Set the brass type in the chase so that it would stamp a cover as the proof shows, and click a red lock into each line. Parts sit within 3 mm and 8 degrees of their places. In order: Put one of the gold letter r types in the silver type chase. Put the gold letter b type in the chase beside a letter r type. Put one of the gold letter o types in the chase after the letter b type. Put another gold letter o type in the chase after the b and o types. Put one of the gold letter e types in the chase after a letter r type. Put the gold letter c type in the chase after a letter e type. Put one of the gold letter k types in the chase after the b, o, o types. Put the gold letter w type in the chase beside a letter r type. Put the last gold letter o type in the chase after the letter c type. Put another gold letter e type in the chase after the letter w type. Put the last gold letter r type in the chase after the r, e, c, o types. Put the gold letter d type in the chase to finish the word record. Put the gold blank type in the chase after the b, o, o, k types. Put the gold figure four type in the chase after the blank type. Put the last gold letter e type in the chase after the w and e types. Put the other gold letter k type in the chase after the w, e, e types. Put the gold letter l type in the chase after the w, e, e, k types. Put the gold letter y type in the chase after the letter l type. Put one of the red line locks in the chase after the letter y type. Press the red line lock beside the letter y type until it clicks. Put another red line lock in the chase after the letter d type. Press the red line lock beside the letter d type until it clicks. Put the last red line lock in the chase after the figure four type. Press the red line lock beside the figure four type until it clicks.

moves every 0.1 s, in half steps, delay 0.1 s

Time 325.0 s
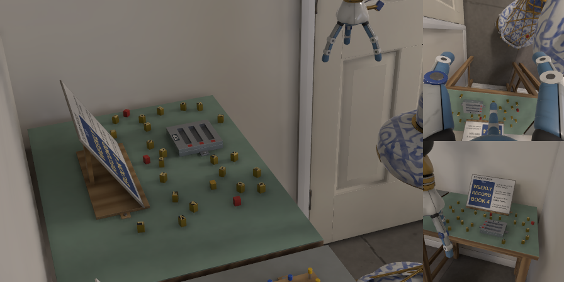C530 R587687695500600499493499400142t500418647i571541647m429541647e641592643

hold
R500494500
R500480500e500482500
R500464500e500464500
R500452500e500454500
R500448500e501456498
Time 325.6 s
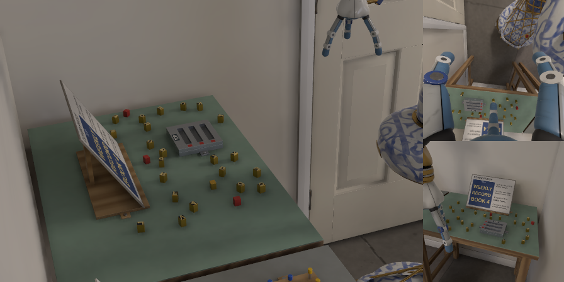C530 R587680695500600499493499400142t500418647i571541647m429541647e641586642

R500452500e501456498
R500464500e499456502
R500482500e497468505
hold
hold
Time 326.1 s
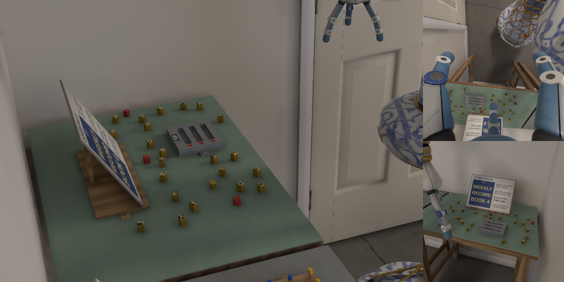C530 R587672695500600499493499400142t500418647i571541647m429541647e641577643

hold
hold
R489504497t500502500i499499500m501499500
R480508495t500507500i494497500m506497500
R485506496t500512500i490494500m510494500
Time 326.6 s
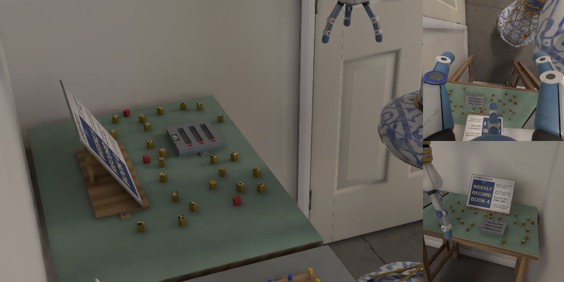C530 R586673694500600499493499400142t500419647i570540647m430540647e641577643

Rt500511500i490495500m510495500
Rt500509500i491495500m509495500
Rt500506500i491495500m509495500
Rt500505500i491494500m509494500
Rt500505500i491495500m509495500
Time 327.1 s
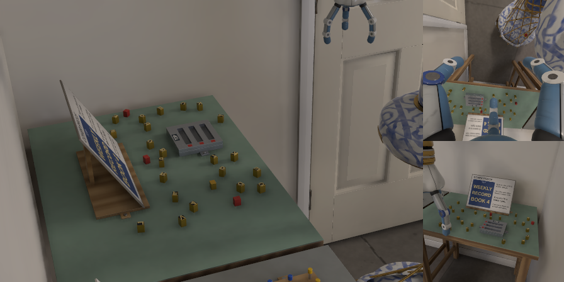C530 R584673694500600499493499400112t500435647i555532647m445532647e640577644

Rt500506500i491495500m509495500
Rt500507500i491495500m509495500
R496500499500502500500t500508500i490494500m509494500
R483504498498510500500t500508500i490494500m510494500
R461508499495522503500t500508500i490494500m510494500
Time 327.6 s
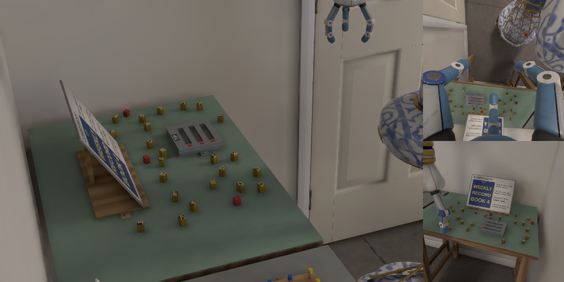C530 R583674693500600499490499401081t500446647i540523647m460523647e639577644

R436516499493536504500t500508500i489494500m511494500
R415524496490548502500t500509500i489494500m511494500
R396534488490558500500t500512499i489493499m511494499e418514543
R382544479491566498500t500512499i489494499m511494499e401524532
R373552469495572495500t500512500i495497500m505497500e388532515
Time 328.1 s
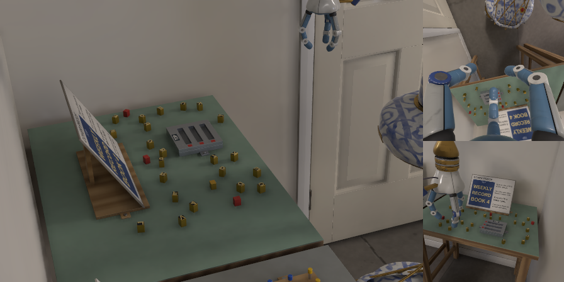C530 R563680691498600492453492412051t500460647i526515647m474515647e626579653

R373558459498574492500t500512500i496498500m504497500e385540499
R375562450502572493500t500511500m502498500e384546479
R385564442507568494500t500503499i493496498m507496498e396550462
R399558440510560498500t500499500i499500500m501500500e412550451
R416550442510550500500t500501500i499500500m501500500e429546447
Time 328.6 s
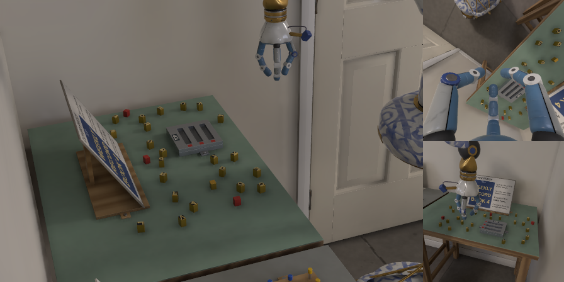C530 R530697677501600495407499462030t500473646i518511646m482510646e592593648

R437538452509538502500t500510497i492495496m508495496e451536452
R457526465507526502500t500500501i501500500m499501500
R477514481505512503500t500500501i502500501m499501501
Rt500499501i505503502m495503502
Rt500502500
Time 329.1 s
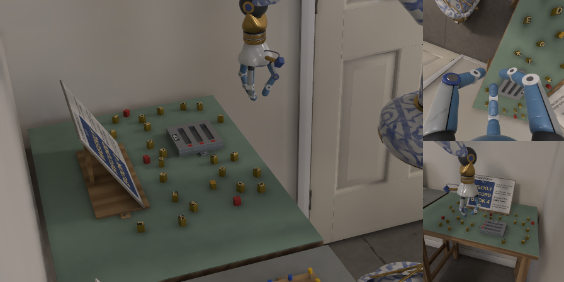C530 R520704669501600500402500482028t500475647i518510646m482511646e584599641

Rt500501500
hold
B501499501
B505495504
B511488510
B518481517
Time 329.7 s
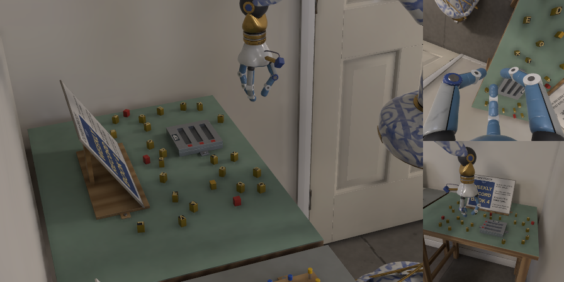C530 R519703669500600500402500481030t500477646i520511646m480511646e583599641

B524475523
B530469528
B535464532
B539460536
B542457539
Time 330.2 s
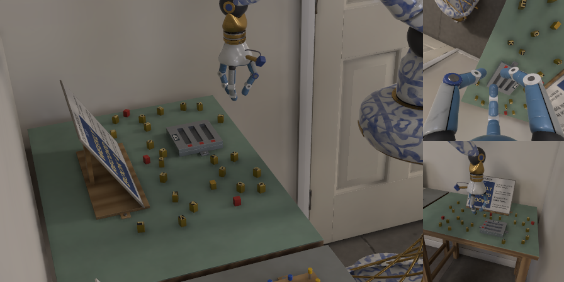C530 R502703672500600500404500471030t500477646i520511646m480511646e567599652

B544455541
B545454542
B546454542
B544455540
B541458538
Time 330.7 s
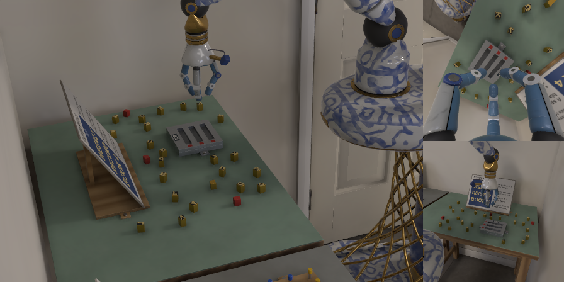C530 R480704673500600500409500459030t500477646i520512646m480511646e549599661

B537462535
B532467530
B527471525
B521477519
B515484514
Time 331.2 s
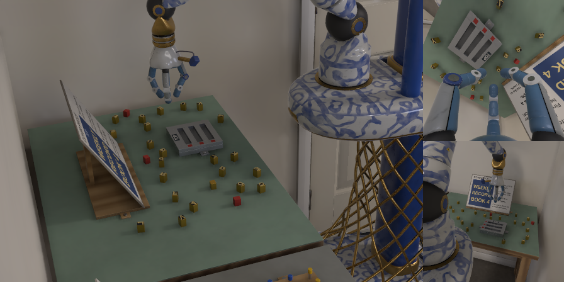C530 R458704672500600500415500447030t500477646i520512646m480511646e527599669

B508492508
hold
hold
hold
hold
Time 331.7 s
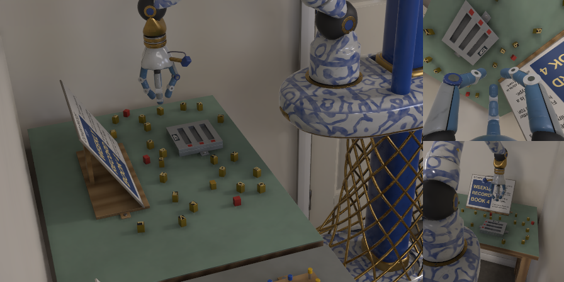C530 R455703671500600500416500446030t500477646i520512646m480511646e525599669

hold
R500500498
R499506490500508500500
R502516476500516500500
R501530452500532500500
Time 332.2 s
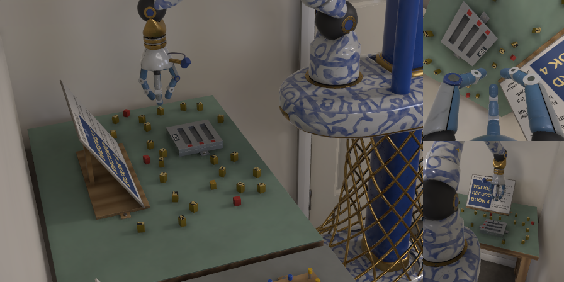C530 R455705669500600500413500450030t500477646i520512646m480511646e525600668

R502542432500546500500
R502552417500556500500
R503556410500560502500
R502560405498562502500
R504564408498562502500
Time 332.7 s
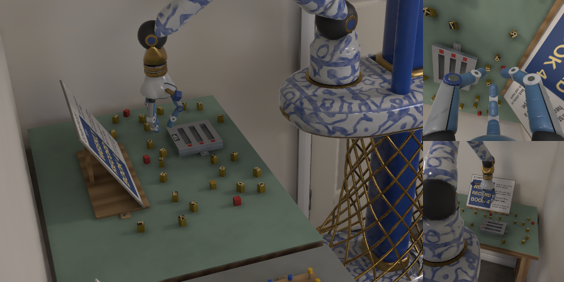C530 R456717650500600500400500492030t500477646i520512646m480511646e524607656

R502568415498558502500
R503568424500550502500
R503556442500538502500
R500540462498526502500
R499522482498514502500
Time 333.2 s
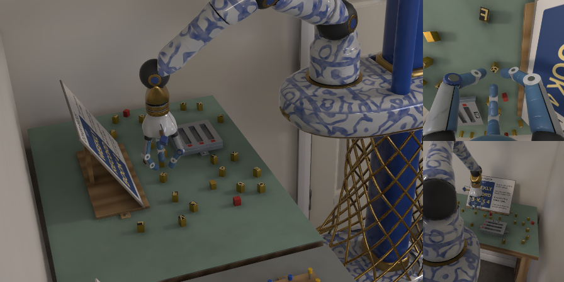C530 R457733631500600501407500536030t500477646i520512646m480511646e523622642

R499510494
R500502498
hold
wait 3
R504502503500502500500
R505506505500504500500
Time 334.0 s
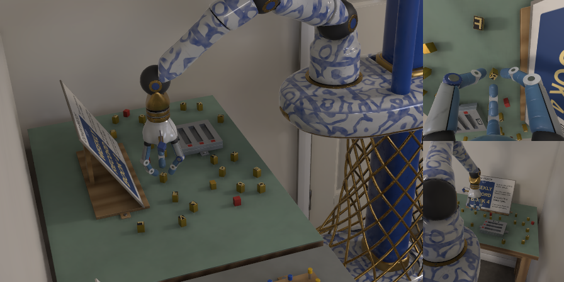C530 R457735629500600500408500539030t500477646i520512646m480511646e522624640

R505514505500504500500
R505520505500504500500e499512492
R505522505
R506520503t500503500i498499500m502499500
R504514501t500508500i493496500m507496500
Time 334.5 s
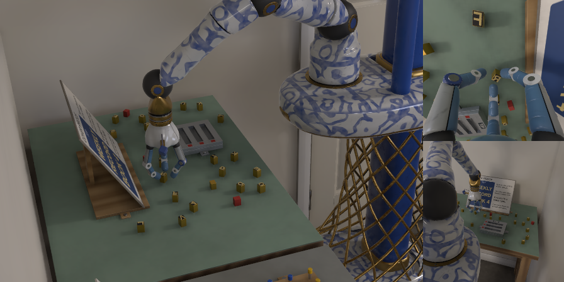C530 R459740630500600500409500542030t500477646i520512646m480511646e522626639

R500508500t500502500i499499500m501499500
Rt500504499i494496498m506497498
Rt500507497i490494495m510494495
Rt500509496i489493495m511494495
hold
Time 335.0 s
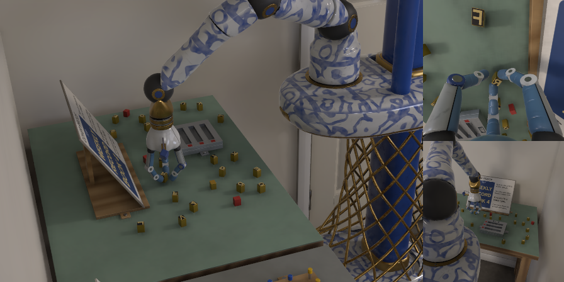C530 R459742630500600500409500542017t500484646i515508645m485508645e522627639

Rt500503499
Rt500501500i491498496
R500496500t500500501i492499497m508498497
R500484500t500499501i493500498m507499498
R502468502500502500500t500498501i494500498m506500498
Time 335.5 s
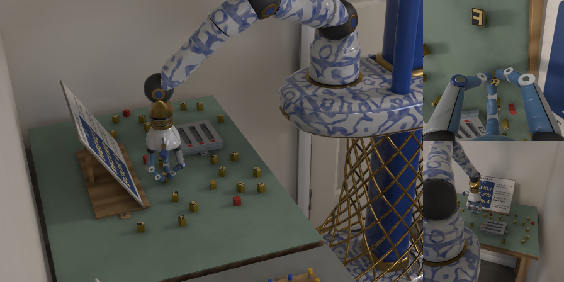C530 R459741630500600500409500542011t500489644i514504645m486505645e522626639

R503450505i495501498m505500498
R504438511500504500500t500498500i495501498
R509448532500512500500t500498500m504501498
R518470559500524502500i496500499m504501499
R526486587497534504500t500499501i496500499
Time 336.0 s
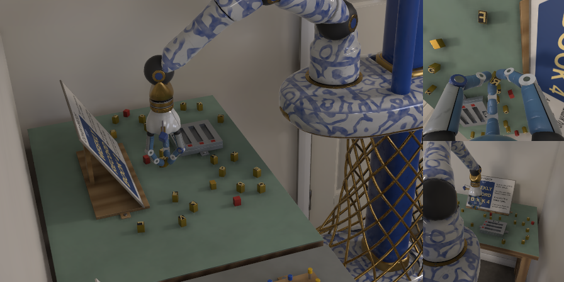C530 R460730633499600500411499546014t500487644i514506645m485506645e526618642

R531494608497542506500
R535498618497546506500
R535500618497548506500e502466539
R537502619497548506500
R535504618497546506500
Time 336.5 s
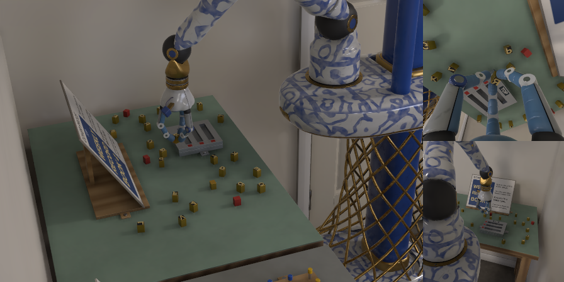C530 R467728661494600498435497576015t500486645i515506646m485507646e527607652

R532510612497542506500
R528514597497538506500
R522514572497528504500
R515510547498518502500
R509506524500510500500
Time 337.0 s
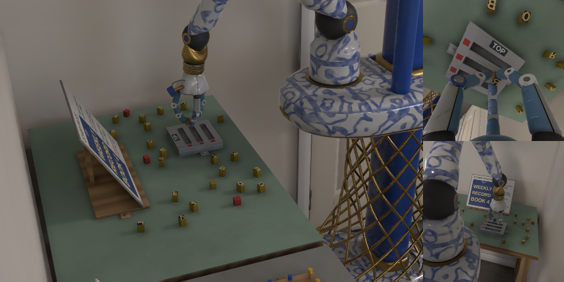C530 R474731689487599498467498594015t500486645i515506646m485507646e523601668

R502502510
R501500504500502500500i496500499
hold
hold
hold
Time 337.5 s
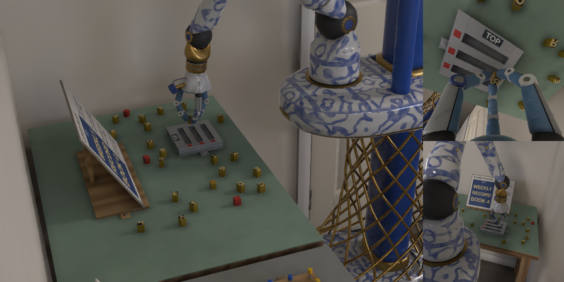C530 R475731691487599498471498596015t500486645i515507646m485507646e522601669

hold
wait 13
R496506501500504500500
R493512503500508500500
R495516503
R500514502
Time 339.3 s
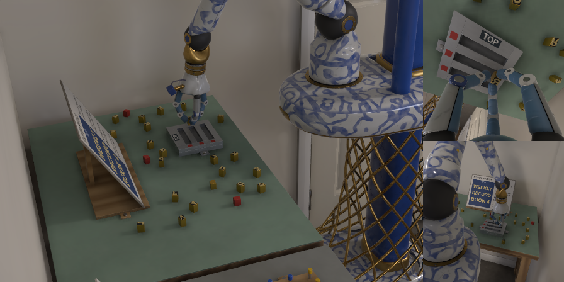C530 R474733691487599498474498597015t500486645i515507646m485507646e521603669

R502512502
R502508502
R504506501502500500500
R504504501506500499500
R500506498509500491500
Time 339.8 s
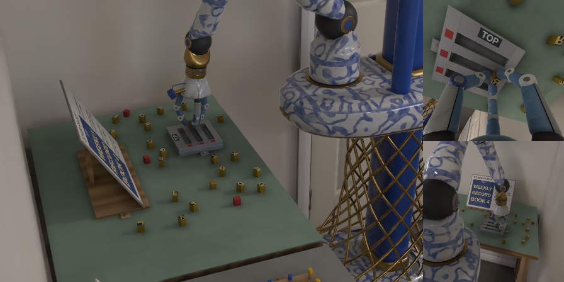C530 R475736692487599499474497597015t500486645i515507646m485507646e519604669

R494508497514502486500
R494506499514502486500
R496504499514502490500
hold
R498500500504500499500
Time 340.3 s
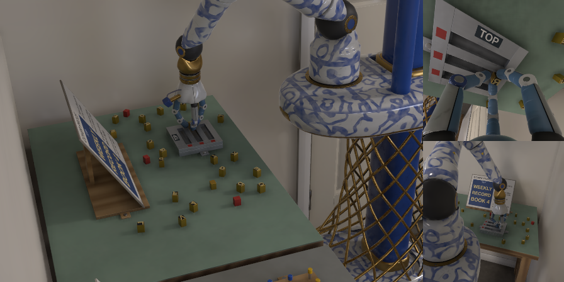C530 R474737692497599510475489596015t500486645i515507646m485507646e519612657

hold
hold
hold
hold
hold
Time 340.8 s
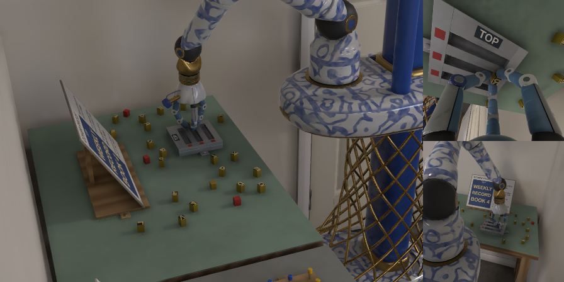C530 R474737692497599511474488596015t500486645i515507646m485507646e519613655

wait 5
Rm504500499
Rt500498500i498501499m502501499
Rt500495501i501503500m499502500
Rt500493501i504504500m496504500
Rt500494501i504504501m496504501
hold
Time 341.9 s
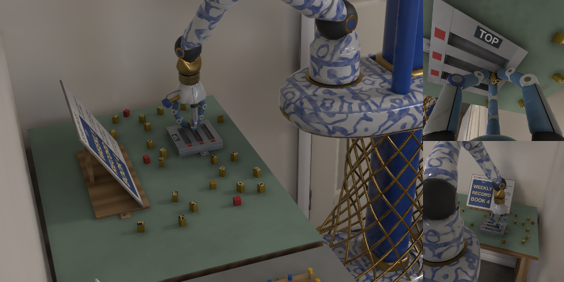C530 R474737692497599511474488596021t500481646i516509646m484509646e519613655

hold
hold
R500492500
R500482500t500499500i501501500m499500500
R499472496
R496468489498496498500
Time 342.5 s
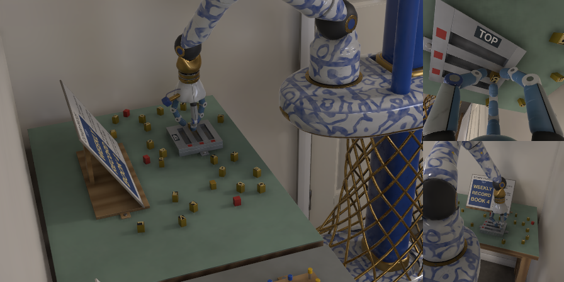C530 R474735692497599511474488596028t500478646i519511647m481511647e520612655

R482474473496488497500
R467484451495480495500
R450496426493470495500
R440504410491464495500
R439512408490462497500e482536483
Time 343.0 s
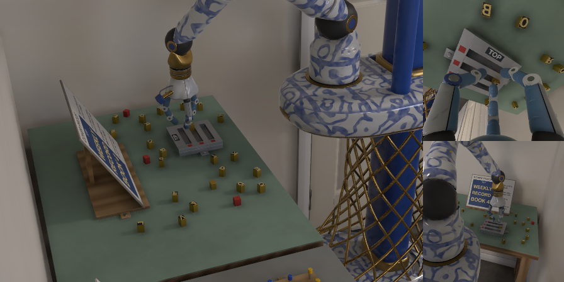C530 R468730682499600508461493592030t500477646i520512647m480511647e522611653

R444520415490464499500
R459522435492474499500
R473516462494484499500
R485510480496492501500
R493504491498496502500
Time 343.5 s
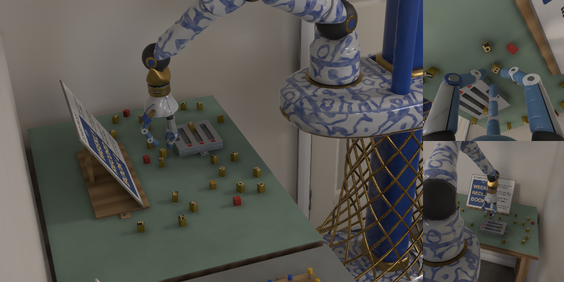C530 R456735662501600501438500578030t500477646i520512647m480511647e517620650

hold
hold
R500500500
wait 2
R502508498
R504516499
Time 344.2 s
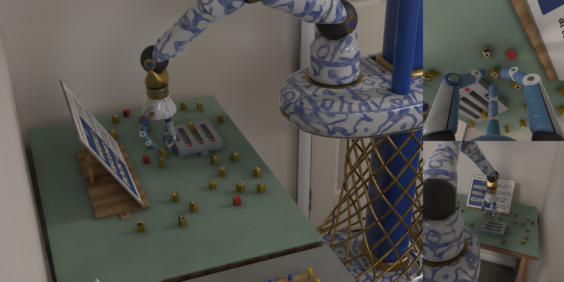C530 R455735661500600500437500577030t500477646i520512647m480511647e517621650

R506524499
R504528499t500502500i497498500m503499500
R502522498t500508500i495497500m508496500
R500510500t500510500m505497500
Rt500505500i495497500m505497500
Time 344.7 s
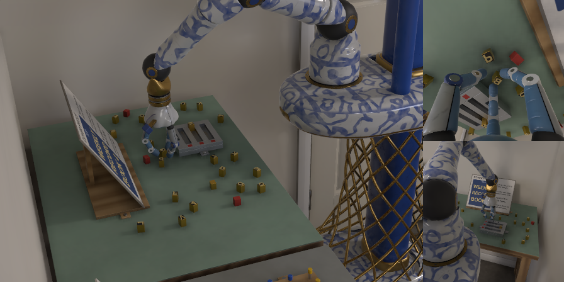C530 R456741661500600500437500577022t500482647i517510647m484509647e515624649

R502500500t500504500i497498499
Rt500501499i495497498m505497498
Rt500505497i491495495m509495495
Rt500506496i488494493m512494493
Ri489495494
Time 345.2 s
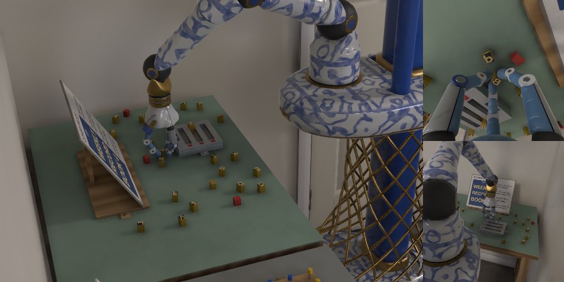C530 R456741661500600500437500577014t500488645i515507647m486506647e515623649

hold
R500496500t500501500i490498496m510498496
R500484500t500500501i492499496m509499496
R500468500t500499500i493499497m507499497
R502450502t500499500i493500498m507500498
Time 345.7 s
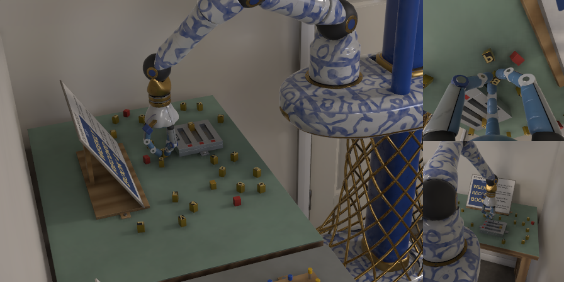C530 R456740661500600500437500577011t500490644i515505646m486505646e516623649

R507440509500504500500i494500498m506500498
R519450525498508502500
R534468541497514504500t500499501m506500498
R552486560499520506500i495500498e525456520
R562496572499524508500m505500498e524456526
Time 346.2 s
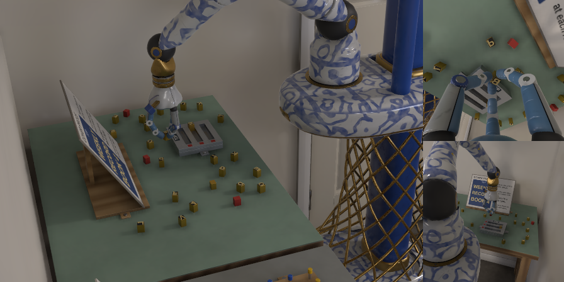C530 R461728667497600499443500582012t500489645i515506646m486505646e523610654

R569502579499526508500
R569504583497526508500
R566508576497524508500
R559512567497522506500
R543512549499518504500
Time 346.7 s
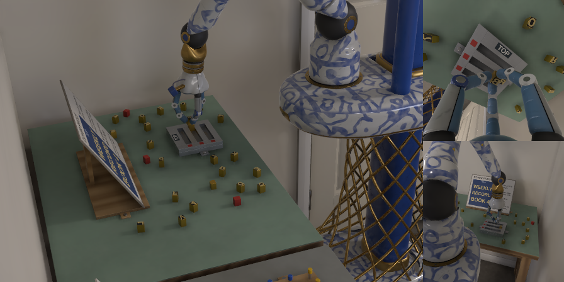C530 R478729688489599497463498593013t500488645i515506646m486505646e526599668

R528510532500512502500
R513506518
R505504509500502500500
R502502502
hold
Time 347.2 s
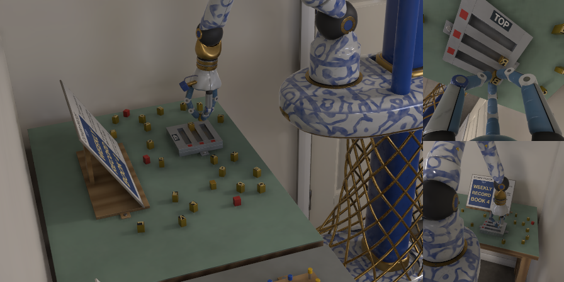C530 R483731694487599498470498595013t500488645i515506646m486505646e525598672

hold
R500498500
hold
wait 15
R500508502500498502500
R500514502
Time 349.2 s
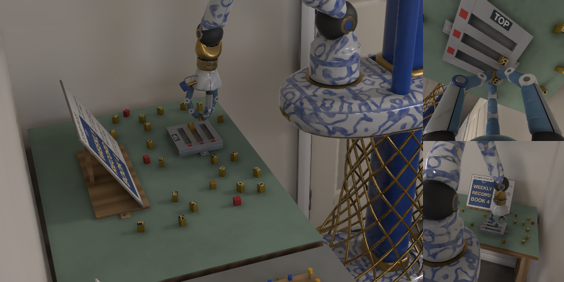C530 R483731694487599498470498595013t500488645i515506646m486505646e525598672

R500516502
R500514502
R500512502
R502510502
R504506501502500498500
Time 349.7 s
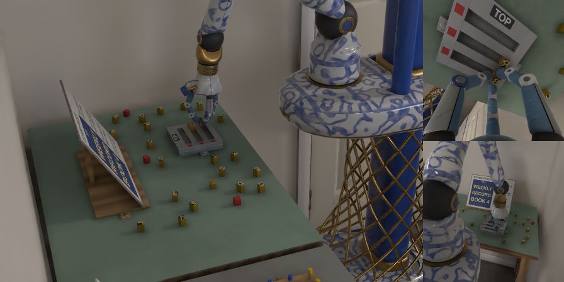C530 R482735695487599498469498595013t500488645i515506646m486505646e522600675

R504504501505500497500
R498506498509500491500
R494508497512500486500
R494506497514500486500
R496502499514500490500
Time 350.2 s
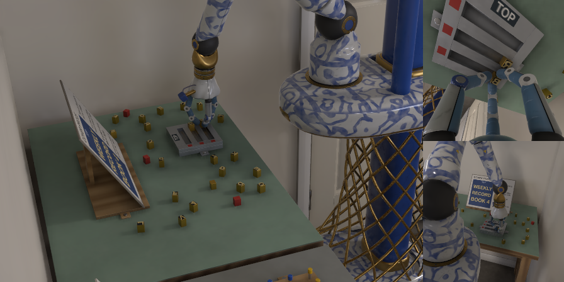C530 R483737695495600506469493595013t500488645i515506646m486505646e521606663

R498500500509500495500
R498500500
hold
hold
hold
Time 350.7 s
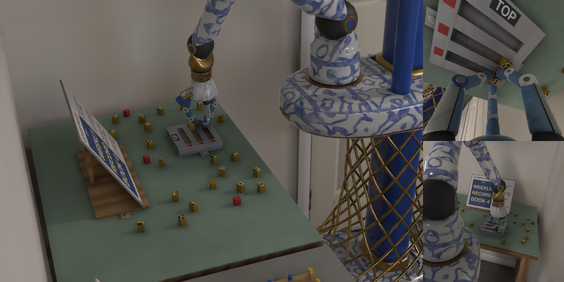C530 R482737695497599510469490594013t500488645i514506646m486505646e521608659

hold
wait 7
Rt500498500i497500499m504501498
Rt500495501i500502500m500503500
Rt500492501i503504501m498504500
Rm497504500
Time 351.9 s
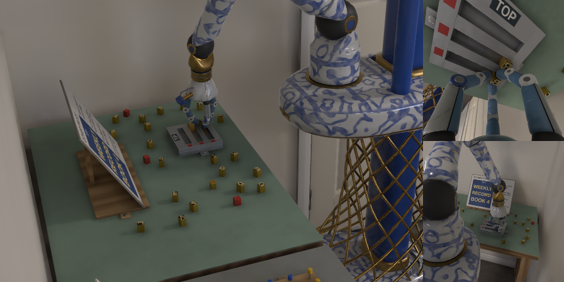C530 R482737695497599510469490594018t500483646i514507646m484507646e521608659

Rt500496501i504504501m498504500
Ri504503501
Ri505503501m500501500
Ri505503502
Ri506503502m500499500
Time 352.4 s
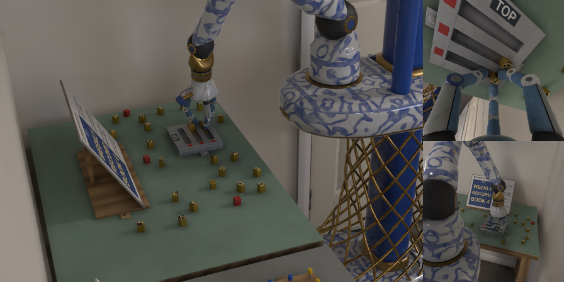C530 R482737695497599510469490594024t500479647i516510645m482511646e521608659

hold
Ri506502503
R498494500
R498486500t500498500i508503503m499501501
R496476499i509503502m498501500
